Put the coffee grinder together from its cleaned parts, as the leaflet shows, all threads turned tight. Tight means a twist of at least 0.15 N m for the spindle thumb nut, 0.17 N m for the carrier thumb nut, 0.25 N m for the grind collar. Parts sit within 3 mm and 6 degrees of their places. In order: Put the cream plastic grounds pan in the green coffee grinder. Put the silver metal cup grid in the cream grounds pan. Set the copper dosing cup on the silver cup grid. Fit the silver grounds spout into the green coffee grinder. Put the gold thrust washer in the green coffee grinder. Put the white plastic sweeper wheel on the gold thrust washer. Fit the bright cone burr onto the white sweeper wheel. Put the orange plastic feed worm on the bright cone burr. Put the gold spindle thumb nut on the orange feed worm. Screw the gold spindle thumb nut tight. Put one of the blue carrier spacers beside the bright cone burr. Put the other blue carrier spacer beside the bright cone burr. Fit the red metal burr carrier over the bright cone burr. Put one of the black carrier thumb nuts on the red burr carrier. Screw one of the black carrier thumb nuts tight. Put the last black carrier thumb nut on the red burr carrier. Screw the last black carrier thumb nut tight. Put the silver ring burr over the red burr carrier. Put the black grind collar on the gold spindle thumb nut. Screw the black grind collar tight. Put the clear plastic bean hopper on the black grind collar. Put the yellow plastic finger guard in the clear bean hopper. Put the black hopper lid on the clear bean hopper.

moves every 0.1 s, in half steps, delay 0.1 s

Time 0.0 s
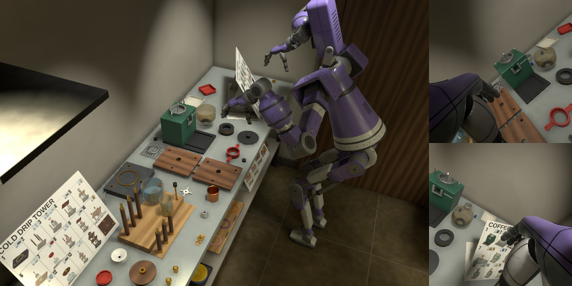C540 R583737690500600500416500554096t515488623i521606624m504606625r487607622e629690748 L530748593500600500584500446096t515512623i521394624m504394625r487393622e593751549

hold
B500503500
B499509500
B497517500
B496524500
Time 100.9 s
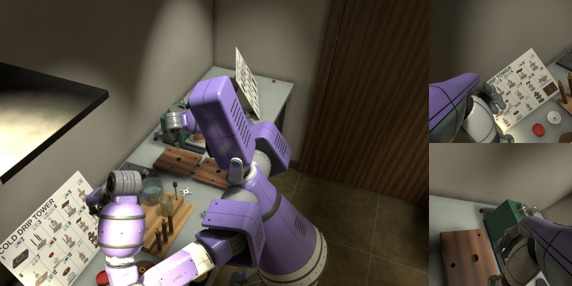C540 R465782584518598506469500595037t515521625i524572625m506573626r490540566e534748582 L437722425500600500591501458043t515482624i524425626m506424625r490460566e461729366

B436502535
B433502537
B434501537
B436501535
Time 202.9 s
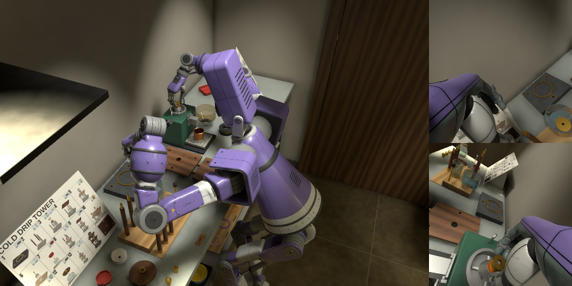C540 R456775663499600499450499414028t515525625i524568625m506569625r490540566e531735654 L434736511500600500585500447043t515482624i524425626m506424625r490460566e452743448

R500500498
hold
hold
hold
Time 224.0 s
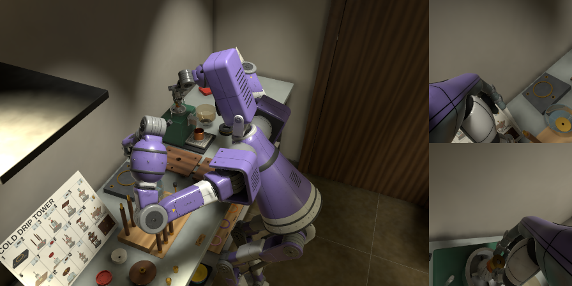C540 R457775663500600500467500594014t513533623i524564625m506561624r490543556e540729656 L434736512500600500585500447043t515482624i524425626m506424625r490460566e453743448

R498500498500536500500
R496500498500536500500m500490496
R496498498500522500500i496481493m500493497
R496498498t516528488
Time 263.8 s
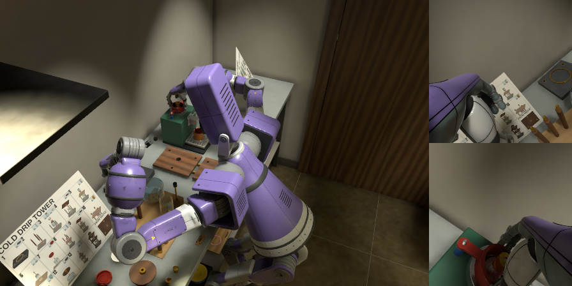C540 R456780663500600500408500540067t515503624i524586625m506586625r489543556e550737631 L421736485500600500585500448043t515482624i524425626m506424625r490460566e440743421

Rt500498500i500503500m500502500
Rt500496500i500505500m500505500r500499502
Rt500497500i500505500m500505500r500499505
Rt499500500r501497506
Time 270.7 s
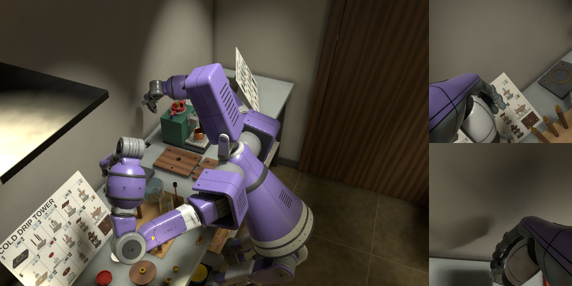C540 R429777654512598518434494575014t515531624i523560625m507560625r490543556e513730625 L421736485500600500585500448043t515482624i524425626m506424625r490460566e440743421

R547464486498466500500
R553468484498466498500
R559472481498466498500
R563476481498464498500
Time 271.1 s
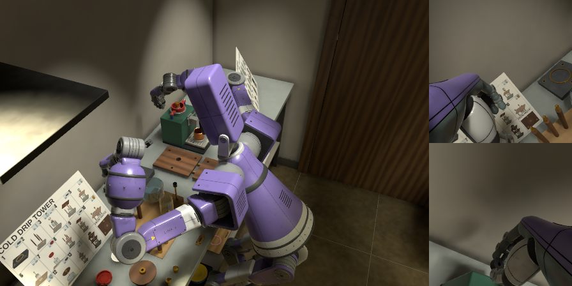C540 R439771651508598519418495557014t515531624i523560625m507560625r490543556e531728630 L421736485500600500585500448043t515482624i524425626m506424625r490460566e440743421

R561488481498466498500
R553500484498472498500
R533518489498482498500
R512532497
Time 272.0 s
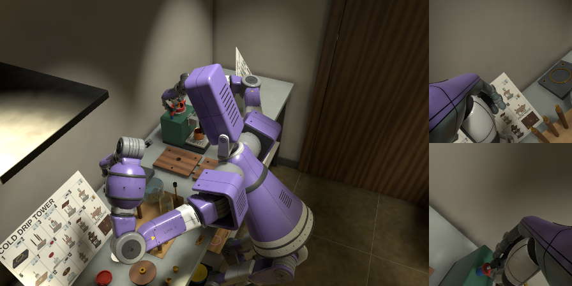C540 R450774647505598520408497539014t515531624i523560625m507560625r490543556e545733631 L421736485500600500585500448043t515482624i524425626m506424625r490460566e440743421

R498514500
R498518500
R500516500
R500512500
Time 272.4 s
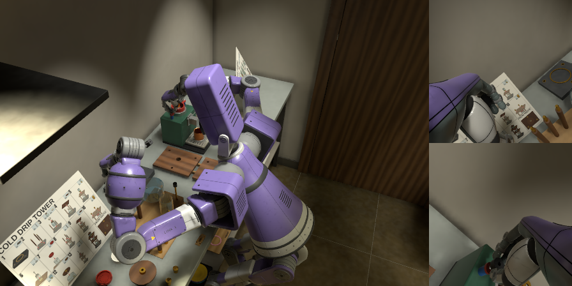C540 R449777648505598520408497539014t515531624i523560625m507560625r490543556e545734631 L421736485500600500585500448043t515482624i524425626m506424625r490460566e440743421

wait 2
Rt501509497i499495498m499496498
Rt501500500i500499500m500499500
Rt500499500i500501500m500501500
Rt500499500i500502500m501502500
Rt500499500i500503500m500503500
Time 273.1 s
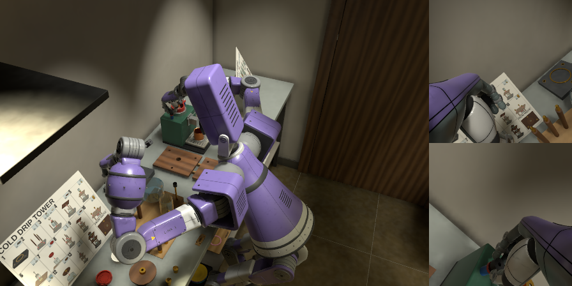C540 R449778648505598520408497539017t515529624i524561626m506561625r490543556e545734631 L421736485500600500585500448043t515482624i524425626m506424625r490460566e440743421

Rt500498500i500503500m500503500
Rt500497500m500503500
Rt500498500i500503500m500503500r500499502
Rt500500501i500503500r500499505
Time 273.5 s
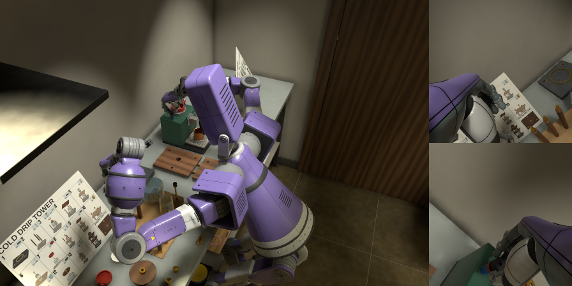C540 R449778647505598520408497539022t515527624i524564626m507564625r490543556e545734631 L421736485500600500585500448043t515482624i524425626m506424625r490460566e440743421

Rt500501500r500499505
R500498500498496500500t500501500m500501500r500499505
R502498502492488503500r500499505
R504500504488482503500r500499505
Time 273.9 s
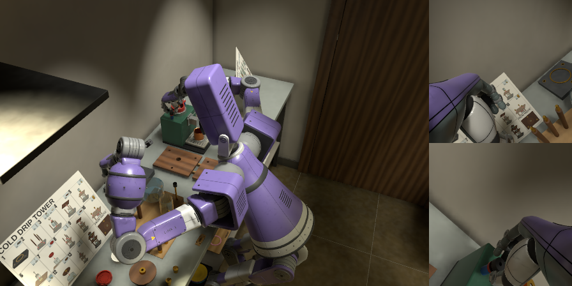C540 R449778647504598518407497537024t515527624i524567626m507566625r490541562e546734631 L421736485500600500585500448043t515482624i524425626m506424625r490460566e440743421

R504500504486480501500e512498499
R502498502486478501500
R502498502486480501500
R502500504486482501500
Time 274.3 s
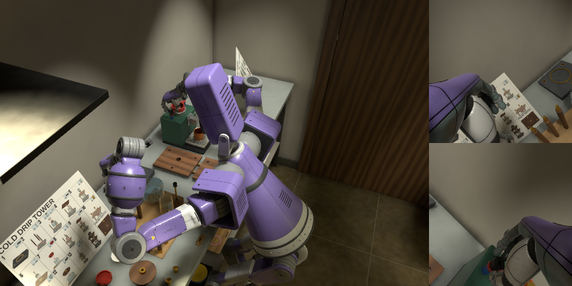C540 R450778648501600507402499521024t515527624i524567626m507566625r490540566e547734631 L421736485500600500585500448043t515482624i524425626m506424625r490460566e440743421

R502500504486482501500
R502500502490486501500
R500500500496492500500
hold
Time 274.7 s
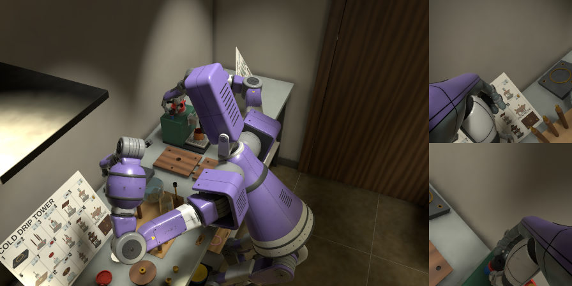C540 R450778648500600500401500511024t515527624i524567626m507566625r490540566e547735631 L421736485500600500585500448043t515482624i524425626m506424625r490460566e440743421

hold
hold
Rt500504500i500494500m500496500
hold
R500500502500502500500m500496500
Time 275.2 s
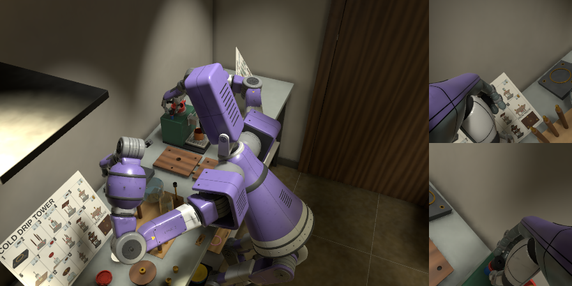C540 R450778648500600501401500511019t515530624i524564626m507564625r490540566e547735631 L421736485500600500585500448043t515482624i524425626m506424625r490460566e440743421

R500500502500508500500t500503500i500500499m500501500
R502500500500538500500t500504499i499495499m500497499
R502502498498572500500t502517494i498489496m499491496r500500498
R500502498500590500500t503527489i497482494m499485493r500500497e486488499
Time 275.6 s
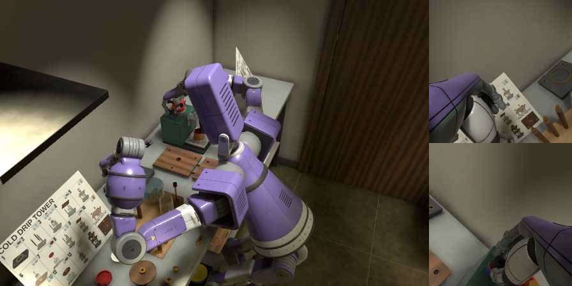C540 R450778648500600500411500546014t515534623i524563626m506563625r490540565e547735631 L421736485500600500585500448043t515482624i524425626m506424625r490460566e440743421

R500502500500598500500t504528488i497481493m499484493
R500500500500602500500t504528487i497481493r500500497
R498500500500602500500r500500497e425478494
R498500500500604500500t504526489i496483494m499488495
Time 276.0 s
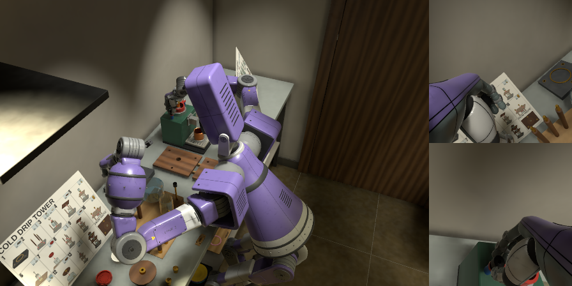C540 R450778647499600500467500594012t514534623i525561625m506561624r490541561e537731631 L421736484500600500585500448043t515482624i524425626m506424625r490460566e440743421

R498500500500604498500t504523491i496486495m499490496r500500498
R500500502500572498500t502511496i498494498m500495498r500501500
R500500504t500501500i501500500m501501500r500500501
Rt500500499i501501500m501502500
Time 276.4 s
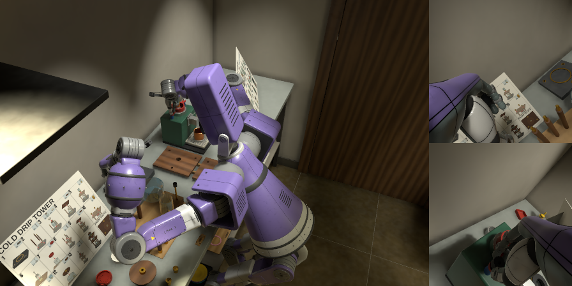C540 R450778648500600500509500600015t514531624i525561625m506561624r490541561e524729629 L421736484500600500585500448043t515482624i524425626m506424625r490460566e440743421

Rt500500499i501502500m500502500
R500502502500466500500t500500499i500503500m500503500e529494506
R500502502500420500500t500499500i500503500m500503500
R502500500500394500500i500503500m500502500
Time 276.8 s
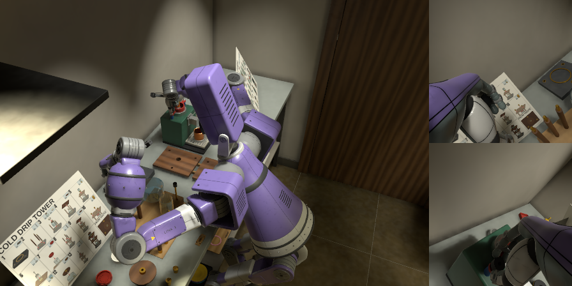C540 R450778648500600500481500598020t515529623i525564625m506564624r490541561e530729630 L421736484500600500585500448043t515482624i524425626m506424625r490460566e440743421

R502500500500388500500
R500500500500392502500t500501500
R500500500500398502500t500499500i499501500r500500502
R500498500498402502500m500501501r500500504e534506497
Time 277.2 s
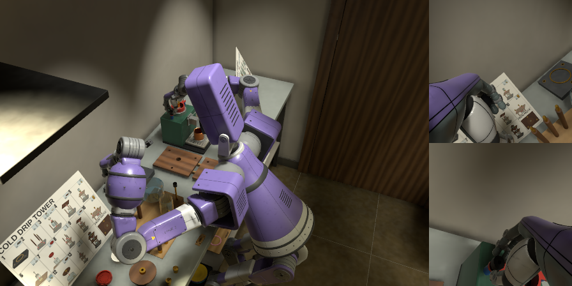C540 R450778648501600500412501547022t515529624i525566625m506565624r490540562e545734631 L421736485500600501585500448043t515482624i524425626m506424625r490460566e440743421

R498496500498404502500
R498496500500406502500t500499501m500501501
R498500500500406502500m500501500r500500501
R498498500498406502500
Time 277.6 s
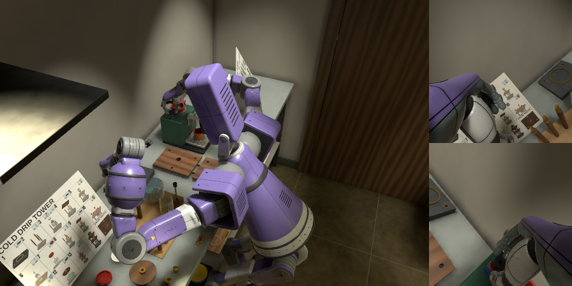C540 R450778648501600501401501488024t514527624i524566625m506566625r490540565e543735631 L421736485500600500585500448043t515482624i524425626m506424625r490460566e440743421

R498498500498402502500i499500500r500500501
R498500500500396500500t501501500i499499500m500499500
R500500500500420500500t501506500i500495500m500495500
R500500500500464500500i500495500
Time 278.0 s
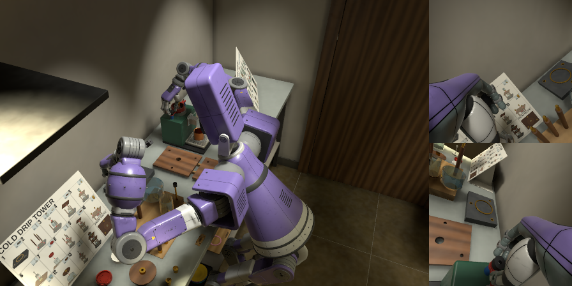C540 R450778648500600500431500427022t515529625i524565626m506565625r490540566e525736630 L421736485500600500585500448043t515482624i524425626m506424625r490460566e440743421

R504500502500492500500t500505500i500495500m500495500
Rt500507498i499497499m500497499r500500499
R502500502500530500500t502519493i498491497m500491496r500500497
R500502502502576498500t503525489i498488495m499487493
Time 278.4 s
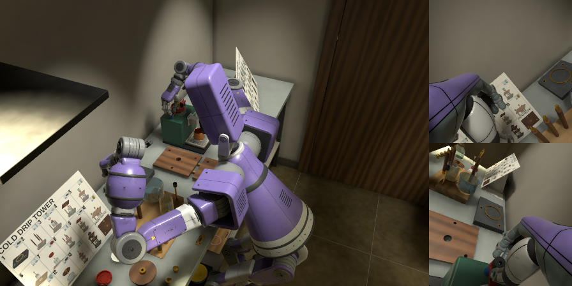C540 R450778648500600500428500431015t515533624i524562625m506563625r490541565e527736630 L421736485500600500585500448043t515482624i524425626m506424625r490460566e440743421

R502500500502600500500t503522492i498489496m499489495r500500497
R502498500500604502500i498487496m499488495r500500497
R500498500498598502500t503524490i498485495m500486494e564494501
R500498500500596502500r500500497
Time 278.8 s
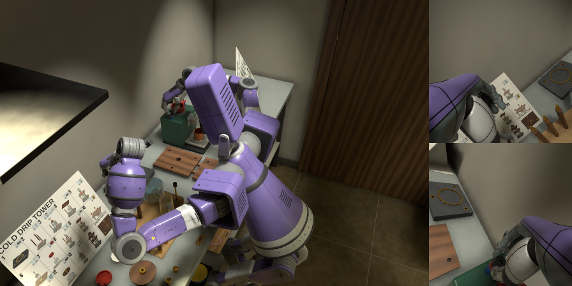C540 R450778648501600500400501506012t515534624i525561625m506562625r490541561e545736632 L421736485500600500585500448043t515482624i524425626m506424625r490460566e440743421

R500500500500596502500t502522491i497487495m500487494r500500497
R500500500500594502500t502521492i497488496m500488495
R500498500500600500500t502518494i497489497m500489496r500501497e476488498
R500498500500606500500i498489497m500490496
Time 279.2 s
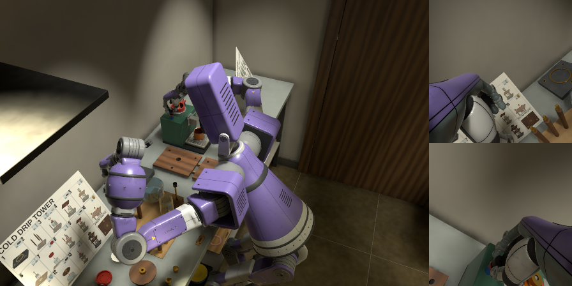C540 R450778647500600499423501564013t515534624i524562626m506562625r490541558e545734631 L421736484500600500585500448043t515482624i524425626m506424625r490460566e440743421

R500500500502608500500t501516495i498490497e431480496
R500500500502610500500t501515495i498491497m499492497r500501499
R500500502500610500500t501512496i498493497m499494497e406482484
R500500502500578500500t500506498i499497499m500497499
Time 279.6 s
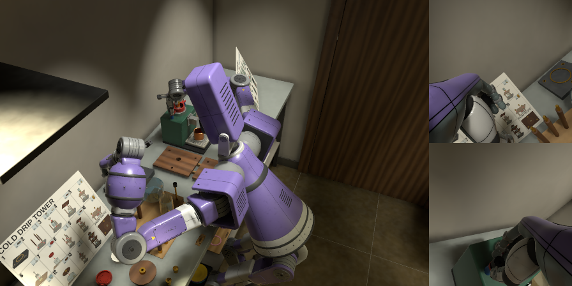C540 R450778647499600500501500600014t515533624i524561625m506562625r490542556e527730630 L421736484500600500585500448043t515482624i524425626m506424625r490460566e440743421

R502498504502534498500t500501500i500501500m501501500r500499500
Rt501500500i500502501
R502500502500498500500t500500499i500503500m500503500
R500502502500464500500t500500499i500503500m500504500
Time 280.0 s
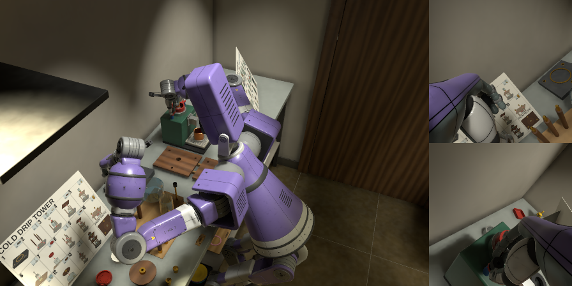C540 R450778648500600500509500600018t516529625i524563626m507563625r490541556e524730629 L421736485500600500585500448043t515482624i524425626m506424625r490460566e440743421

R498502502498420500500t499498499i500504500m500505500
R500500500498396500500m500502500e592514514
R502500500500388500500
R500498498500390502500t500499500i500502500r500500501
